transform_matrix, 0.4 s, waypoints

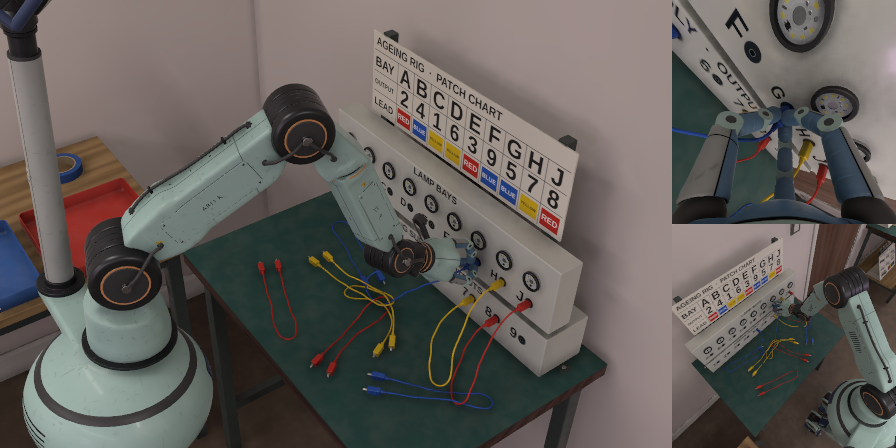R 650 -146 935, 85 2 -52, 28 -86 43, 4, tips 0 -12 144, 4 3 142, -11 8 145. Base. Camera -317 -1074 2090, 44 64 -63, 82 -57 0
matrix: 0.442 0.279 0.853 0.650 0.512 -0.859 0.015 -0.146 0.736 0.430 -0.522 0.935; gripper: 0.004; thumb: 0.000 -0.012 0.144; index: 0.004 0.003 0.142; middle: -0.011 0.008 0.145
base: 0.000 0.000 0.000

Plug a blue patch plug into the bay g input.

matrix: 0.440 0.280 0.853 0.650 0.513 -0.858 0.017 -0.145 0.737 0.430 -0.521 0.934; gripper: 0.000; thumb: -0.001 0.005 0.134; index: -0.004 -0.001 0.138; middle: 0.008 -0.009 0.130
